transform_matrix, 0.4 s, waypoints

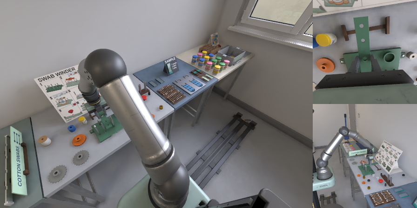R 578 56 59, 0 0 -100, -3 -100 0, 34. Base. Camera -6 99 675, 53 -43 -73, -64 -77 0
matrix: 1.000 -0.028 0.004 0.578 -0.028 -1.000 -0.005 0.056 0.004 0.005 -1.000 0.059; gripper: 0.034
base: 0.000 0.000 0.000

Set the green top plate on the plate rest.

matrix: 0.999 0.039 0.001 0.582 0.039 -0.999 -0.002 0.055 0.001 0.002 -1.000 0.142; gripper: 0.024
